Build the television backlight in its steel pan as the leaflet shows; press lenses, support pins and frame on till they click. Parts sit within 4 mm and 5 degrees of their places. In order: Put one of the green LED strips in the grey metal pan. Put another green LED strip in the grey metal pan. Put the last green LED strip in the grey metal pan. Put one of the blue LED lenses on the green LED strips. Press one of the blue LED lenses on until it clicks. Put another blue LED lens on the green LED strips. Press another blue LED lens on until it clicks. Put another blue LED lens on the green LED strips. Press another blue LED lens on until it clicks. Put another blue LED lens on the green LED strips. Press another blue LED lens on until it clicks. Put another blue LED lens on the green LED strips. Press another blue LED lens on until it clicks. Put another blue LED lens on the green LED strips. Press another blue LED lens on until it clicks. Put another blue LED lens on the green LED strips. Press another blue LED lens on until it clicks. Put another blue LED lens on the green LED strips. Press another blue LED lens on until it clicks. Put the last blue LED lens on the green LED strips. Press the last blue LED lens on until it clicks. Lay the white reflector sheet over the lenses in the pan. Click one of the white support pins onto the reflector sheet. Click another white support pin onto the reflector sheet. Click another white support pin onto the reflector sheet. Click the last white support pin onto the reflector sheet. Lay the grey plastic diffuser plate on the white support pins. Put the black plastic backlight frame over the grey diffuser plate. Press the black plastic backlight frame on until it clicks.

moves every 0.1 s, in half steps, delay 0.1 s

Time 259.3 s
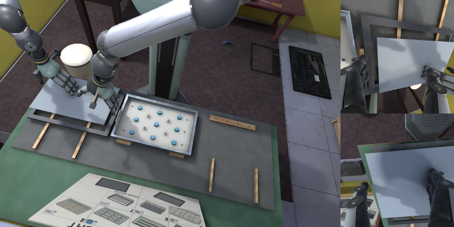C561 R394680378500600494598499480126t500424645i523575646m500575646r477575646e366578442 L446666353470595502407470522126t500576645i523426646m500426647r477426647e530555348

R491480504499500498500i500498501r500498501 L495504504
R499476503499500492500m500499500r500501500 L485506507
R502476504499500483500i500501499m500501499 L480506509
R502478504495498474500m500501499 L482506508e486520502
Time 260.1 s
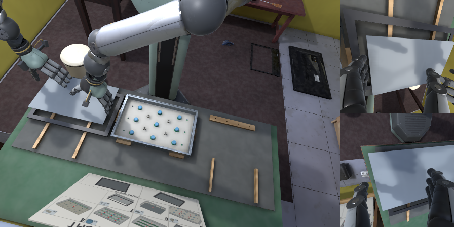C561 R393670378528595489594471482126t500424645i523574646m500574647r477574647e367580457 L439668356470595502407470522126t500576645i523426646m500426647r477426647e525560349

R503494501498500490500
hold
hold
R505506502501500508500
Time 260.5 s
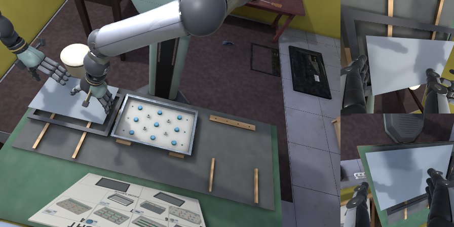C561 R393669378532594488593466483126t500424645i523574646m500574646r477574647e367581458 L439668355470595502407470522126t500576645i523426646m500426647r477426647e525560349

R507514501503500516500
R508522499504500524500
R510526498507502530500
R512526497506502532500
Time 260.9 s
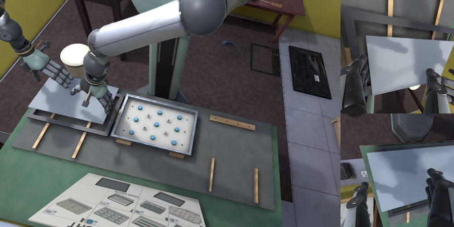C561 R394674378516598492597483481126t500424645i523574646m500574646r477574647e366579451 L439668356470595502407470522126t500576645i523426646m500426647r477426647e525560349

R510524498504500529500
R508520499503500521500
R505518502503500512500
R503520503501500506500
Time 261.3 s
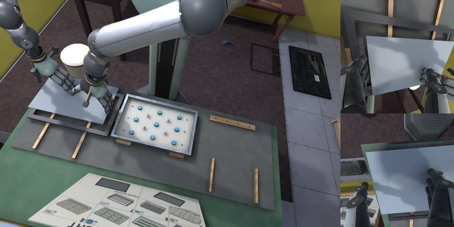C561 R395679377500600495598499481126t500424645i523574646m500574646r477574647e366579442 L439668355470595502407470522126t500576645i523426646m500426647r477426647e525560349

R501520502
R501514502501500502500
R501508502
R493502503i500499501r500498500
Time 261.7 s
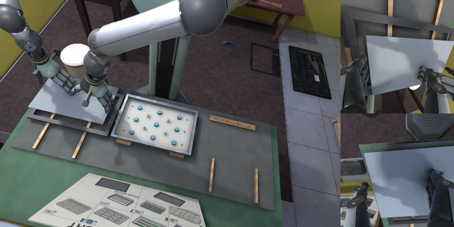C561 R395680377500600495598499481126t500424645i523575646m500575646r477576646e366579442 L439668356470595502407470522126t500576645i523426646m500426647r477426647e525560349

R486496504501500502500m500499501
R489484505500500500500m500498501
R498474505498500496500
R502472504498498486500
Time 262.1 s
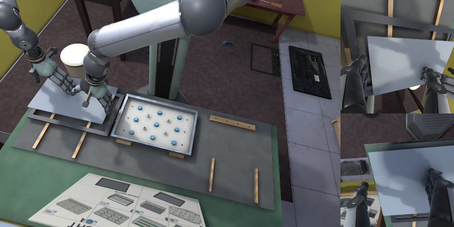C561 R392678378501600495598498481126t500424645i523574647m500574647r477573646e366579444 L439668355470595502407470522126t500576645i523426646m500426647r477426647e525560349

R501474502495498474500
R501476502494498468500
R501478502494498468500m500501500 L502502504
R501480502495500474500
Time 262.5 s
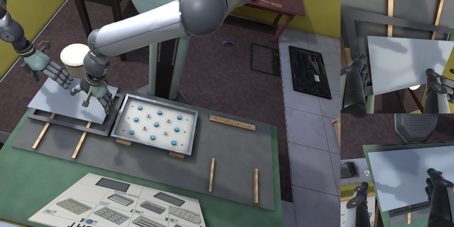C561 R393672378521597491596478483126t500424645i523574647m500573647r477573646e366580453 L439668356470595502407470522126t500576645i523426646m500426647r477426647e525560349

R502486504495500480500 L503502503
R503492501
R503498501498500496500
hold
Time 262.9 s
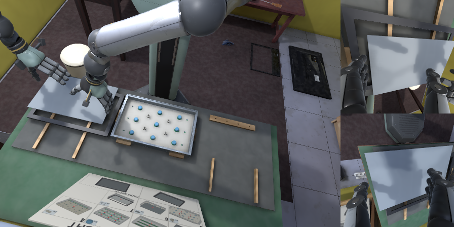C561 R393669378532594489593466484126t500424645i523574647m500575647r477573646e367581457 L439668356470595502407470522126t500576645i523426646m500426647r477426647e525560349

hold
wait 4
R505518502 L504518500
R507534501 L506534499e498530495
R504536500 L504536500500498500500e502542490
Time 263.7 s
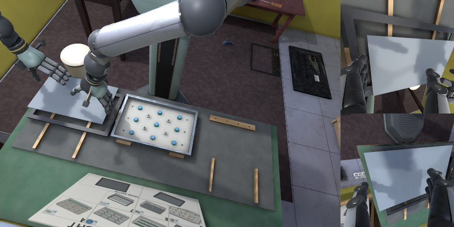C561 R393671378533594488593466484126t500424645i523574647m500575647r477573646e367581457 L439670356470595502407470522126t500576645i523426646m500426647r477426647e525561349

R502528499 L503530501e499536494
R503516501 L504518500
hold
R502502504
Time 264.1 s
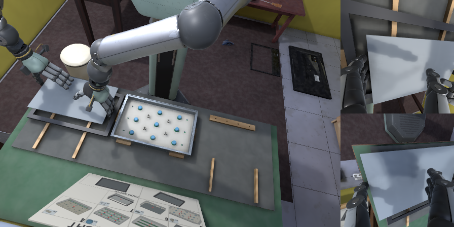C561 R393677378533594489593466484126t500424645i523574647m500575647r477573646e366581455 L439676355470595502407470521126t500576645i523426646m500426647r477426647e526568347

hold
R503500501 L501500502
R506500499 L496500502
R511500500 L493500503
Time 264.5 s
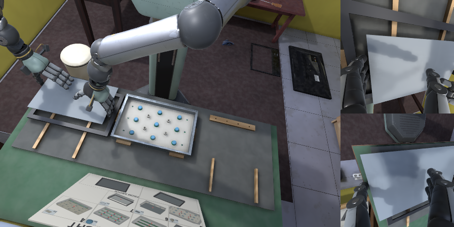C561 R393677378533594488593466484126t500424645i523574647m500575647r477573646e366581455 L439676355470595501407470521126t500576645i523426646m500426647r477426647e526568347

R513500499 L493502503
R513500499 L493502503
Rt500502501 L495500504m500501501
R507498501t500504502 L498498505i500502501m500502501
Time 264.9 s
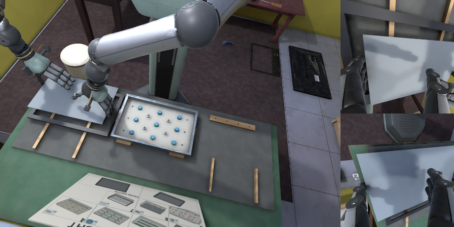C561 R395677378532594489593466483126t500421643i523574647m500575647r477573646e366581455 L438676356470595501407470521126t500576645i523424646m500424646r477424646e524568348

R505490502t500505502 L498490505m500503501r500503501
R504480500t500506503 L500482504i500503502m500504502r500504502
R504476500t500507503 L499476503i500504502
R504478500t500508504 L499478503m500505502r500505502
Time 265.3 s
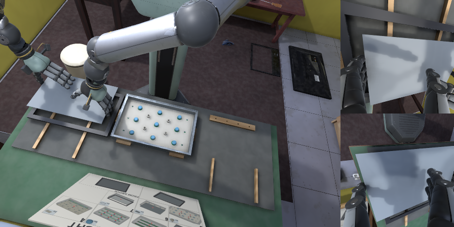C561 R395675378532594489593466483126t500420643i523574647m500575647r477573646e367581456 L438674356470595501407470521126t500576645i523424646m500424646r477424646e524567348

Rt500509504 L500486504i500505502
R506496499t500509504 Lr500506502
Rt500510504 Lm500505501
L497500503i500505501
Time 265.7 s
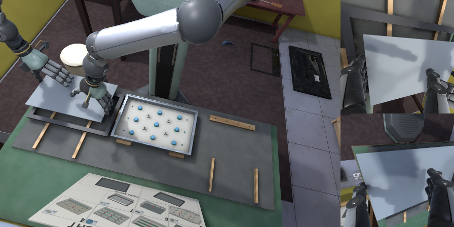C561 R395672378532594489593466483126t500421644i523574647m500575647r477573646e367581456 L438671356470595501407471521126t500576645i523425646m500425646r477425646e525565348

R506496499t500511504 L497496503
R511480500 L500480504m500505502r500506502
R518464496t500511504 L505464502i500505502
R535468491500498500500 L523466498
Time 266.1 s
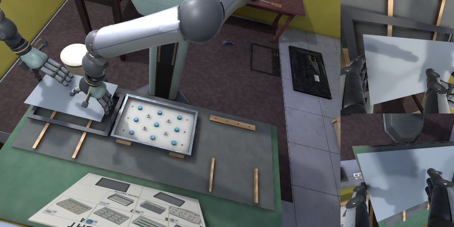C561 R396669378532594489593466483126t500423644i523574647m500575647r477573646e367580457 L438668355470596501407471521126t500576645i523425646m500425646r477425646e525564348

R553478485t500511504 L542478492m500506502r500507502
R565490479t500512504 L555490486
R571496477501496497500 L560498486503498501500m500506503
R573498476t500512505e498484452 L561500485m500506503
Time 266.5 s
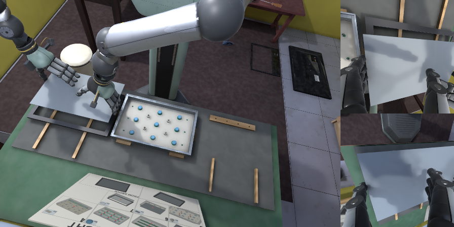C561 R406666374531594490593467483126t500423644i523574647m500575647r477573646e366579453 L449664352470596501407471521126t500576645i523425646m500425646r477425646e534559345

R572498479e502482451 L560500486r500507503
R572498479499498498500e504484446 L560500488503498503500i500506503m500507503
R572500481 L560500488r500508503
R572500479t500513505 L560500486
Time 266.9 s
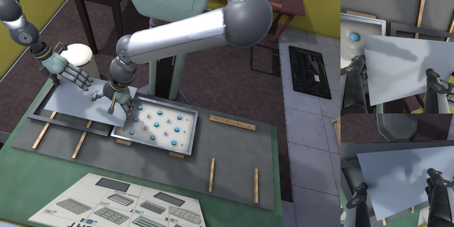C561 R421665369531595491593468484126t500423644i523574647m500575647r477573646e366576439 L464665348470596502406471519126t500576645i523425647m500425646r477425646e550557340

R573500478499498498500 L561502485i500507502m500508502
R573498478499496498500 L560502486r500508503
R573498478 L560500486503498501500
R573500478t500514505e519486435 L560500488r500508503e555490499
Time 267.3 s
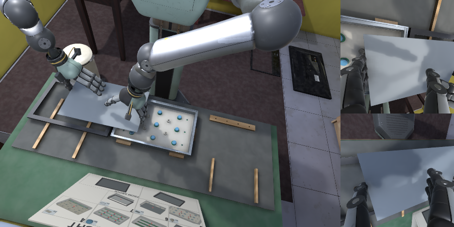C561 R435665365531595492593468485126t500423645i523574647m500575647r477573646e369574426 L478665343471596502406471518126t500576645i523426647m500426646r477426646e563556339

R572500479500498496500 L560500488e558490502
R573498478 L560500486502498504500m500507503e561494503
R573498478499498498500 L560500486
R573498478499496498500 L560500486
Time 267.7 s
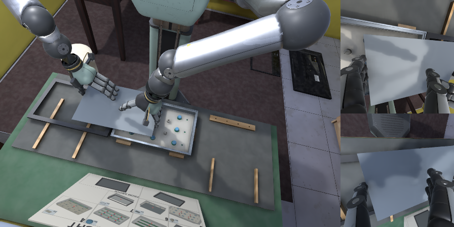C561 R448665360531595493593468485126t500423645i523574647m500575647r477573646e374572412 L492665339470596502406471517126t500576645i523426647m500426646r477426646e576554339

R573498478t500514505 L560500486503500503500r500508503
R573498478 L558500487503498503500e568516509
R573498478 L558500487e568522511
R573498478498498496500t500515505 L560502488e566520514
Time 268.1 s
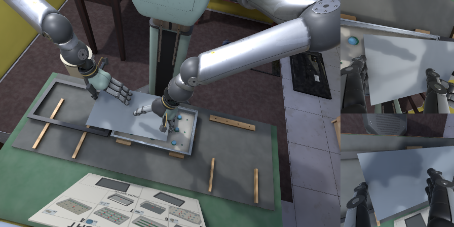C561 R462665356531595494594468486126t500424645i523574647m500575647r477573646e381572398 L506665335470595503406470516126t500576645i523426646m500426647r477426646e591557341

R573498478501498497500 L560502486e569526517
R573500478 L558502487503498501500e565522519
R573500478498498496500 L560500486
R573498478498496496500 L558500487
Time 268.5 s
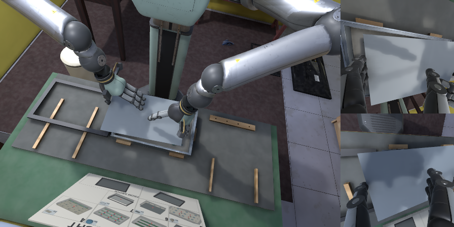C561 R474666352531595495594469486126t500425645i523574647m500575647r477573646e389571389 L519666331470595504406470515126t500576645i523426646m500426647r477426646e602560344

R572498479 L556500488e555520525
R570498480e555498456 L555500486502498504500i500506503e554524526
R566498481e551496462 L552502488
R543498487498498496500 L529502496
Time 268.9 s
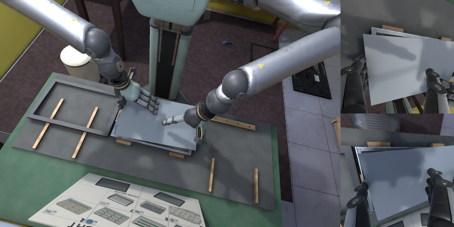C561 R488665347531595496594469487126t500425645i523574647m500575647r477573646e400572379 L532666327470595504406470514126t500576645i523426647m500426647r477426646e615563350

R520500495t500513504 L503500503
hold
hold
Li500507502
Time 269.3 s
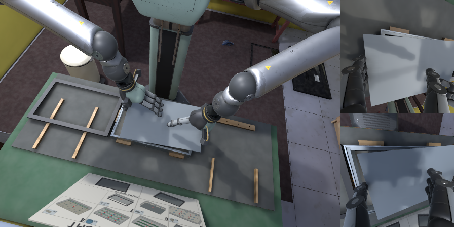C561 R491666346531595496594469487126t500424645i523574647m500575647r477573646e404571376 L535666326470595504406470514126t500576645i523425647m500426647r477426646e618564352

R509498500 L494500505501500502500r500508504
R510502502498502496500 L492502501501502502500
R511508506498508496500 L489506496501508502500
R512516508498510496500 L489514496501510502500r500509503
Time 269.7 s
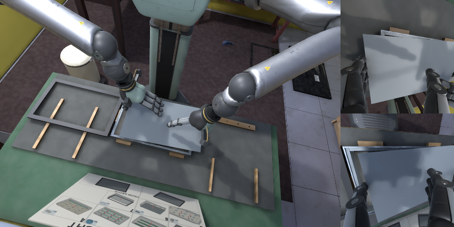C561 R491666347531595495594468484126t500425645i523574647m500575647r477573646e404572376 L535666325470595505406470517126t500576645i523426647m500426647r477425647e617564352

R511520504 L491522500501506502500
R510520502499502498500 L491522504
R509516500t500513505 L492518506r500508502
R508514499 L492512506
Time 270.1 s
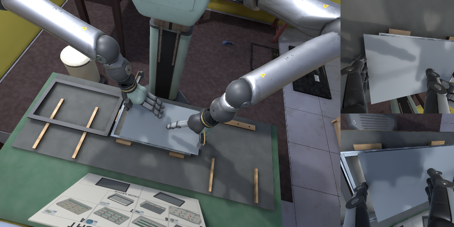C561 R492670348531595495593469481126t500425645i523574647m500575647r477573646e404575375 L535670325471595506407470519126t500576645i523426647m500426647r477426647e615565350

R508514499
R508510499t500513505 Lr500508502
hold
hold
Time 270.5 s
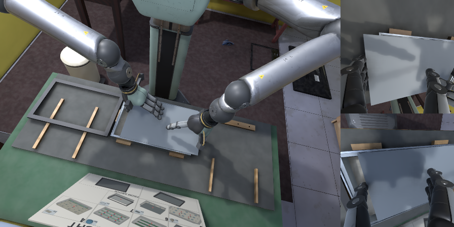C561 R492673348531595494593469481126t500424645i523574647m500575647r477573646e405577375 L535671325471596506406470519126t500576645i523427647m500426647r477426646e615566350

R504500500 L497502503
R500500500 L502502504i500505502e506512504
R496500502 L503502503m500506502e509518505
R496500502 L505502502i500503501r500505503e509516505
R496502502t500509503 L507502501m500503501r500504502e506510504
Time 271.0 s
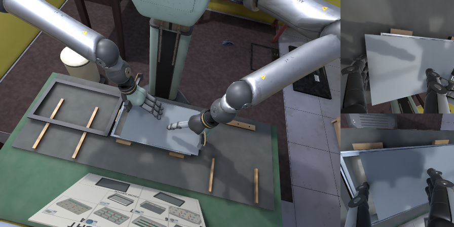C561 R491673348531595494593468481126t500428647i523574647m500575647r477573646e404577375 L536671325470595506407470519126t500576645i523429648m500429648r477429647e616568351

R495502502t500507502 L508502503i500501500r500503502
R493500503499500498500t500504501 L506502504i500499500m500501500r500502501
R495498504t500501500 L503498503i500496499m500498499r500501500
R495486504t500497499 L503484501m500496498r500498499
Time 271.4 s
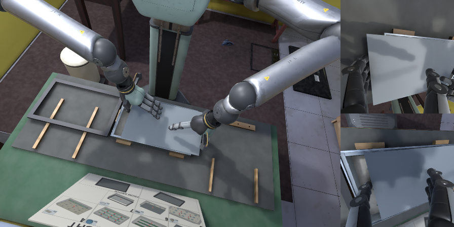C561 R490673348532595494593468481123t500434649i523574647m500575647r477573646e402577377 L538671324470595506407469519126t500576645i523430648m500431648r477431649e618569352

R495472502t500495498 L501472502m500495499r500495498
R491468504500500504500t500493497 L491478504498502495500i500499499m500497499
R487472506501500508500t500493497 L478492505496502486500
R485480507503500512500t500494498 L459506507496500477500
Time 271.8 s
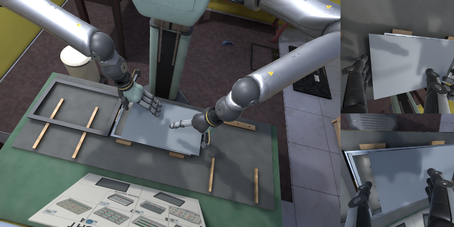C561 R489668348531595494593468481126t500430647i523574647m500575647r477573646e401574377 L537667324471596506407470520126t500576645i523427647m500426647r477428647e618567352

R485488507503502512500e514472492 L448516510494500472500
R489496505e509482496 L444518512494502472500
L448516512495502474500
L464516512495500480500
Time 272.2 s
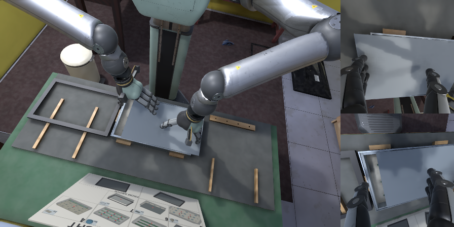C561 R486664349524597495595475480126t500424645i523574647m500575647r477573646e403569376 L528669326489599502403489521126t500576645i523426647m500427647r477427647e599563342

L479514507497500488500
L493518503498500495500
L501520502499500498500
L501514502
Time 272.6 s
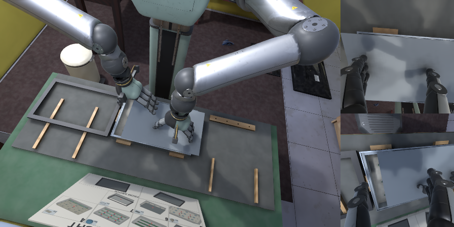C561 R486664349524597495595475480126t500424645i523574647m500575647r477573646e403569376 L523673327500600500402500522126t500576645i523426647m500426647r477427647e586564338

L499510503
L489510505
L477508508
L471508509i500501501r500501500
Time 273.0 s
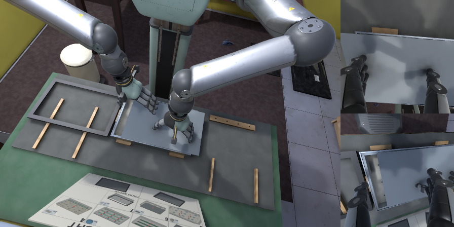C561 R486664349524597495595475480126t500424645i523574647m500575647r477573646e403569376 L522674327501600500402501521126t500575645i523425646m500425646r477425646e584565338

L469508510
L467508510m500502501
L469506509t500501499i500503501r500502501
L481494506m500503502r500503501
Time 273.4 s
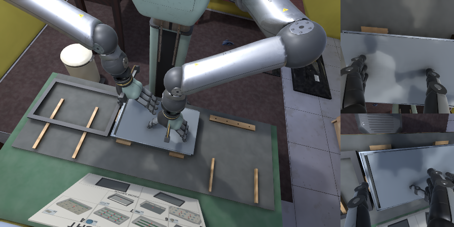C561 R486664349524597495595475480126t500424645i523574647m500575647r477573646e403569376 L516674329500600500402500521126t500575645i523424646m500424646r477424646e579565337

L495480504501500502500
L515472500501500508500m500501500r500501500
L533474496503500516500i500499500e575486515
L549476491504500524500m500499499r500499500e599488525
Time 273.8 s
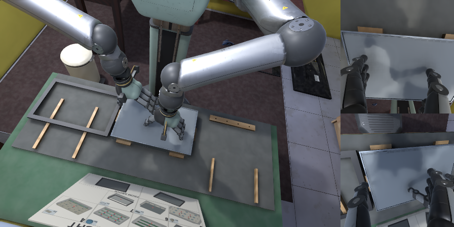C561 R485664349524597495595475480126t500424645i523574647m500575647r477573646e403569376 L514670329498600501402498521126t500576645i523427647m500427647r477427647e580564338

L555476491505500526500e614498534
L549480491506500524500
L536484492504500518500
L519492498502500510500
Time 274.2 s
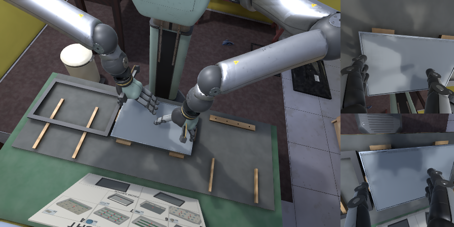C561 R486664349524597495595475480126t500424645i523574647m500575647r477573646e403569377 L525664327479598505405478521126t500576644i523426647m500426647r477426646e606564346

hold
hold
L498500501
hold
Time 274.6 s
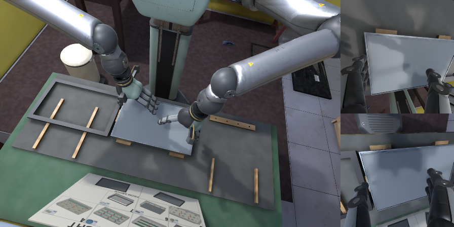C561 R486664349524597495595475480126t500424645i523574647m500575647r477573646e403569376 L527663326476597505405475521126t500576644i523426647m500426647r477426647e608564346

hold
hold
hold
hold
R468500508499500503500 L469500510499500498500
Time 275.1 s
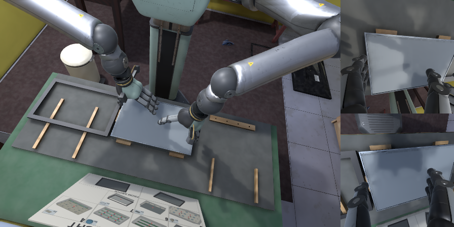C561 R486664349524597495595475480126t500424645i523574647m500575647r477573646e403569376 L527663326476597505405475521126t500576644i523426647m500426647r477426647e608564346

R436500514 L437500515
R410500519498500501500 L412502520497500497500
R394502524498500501500e426490570 L401502523497500497500
R390502523499500503500e428492579 L398500526497500497500
